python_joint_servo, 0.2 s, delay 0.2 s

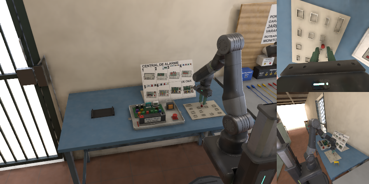R joints -13 29 107 0 44 83, 444 21 873, 0 0 -100, 94 34 0, 26. Torso joints 410. Base. Camera -752 668 1771, 84 -12 -53, -17 -99 -3
arm.servo_j([-0.225, 0.504, 1.873, -0.003, 0.760, 1.452])
arm.gripper.move(0.026)
torso.move(0.410)
base.move(0.000, 0.000, 0.000)

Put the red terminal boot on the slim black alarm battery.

arm.servo_j([-0.228, 0.509, 1.873, -0.003, 0.756, 1.460])
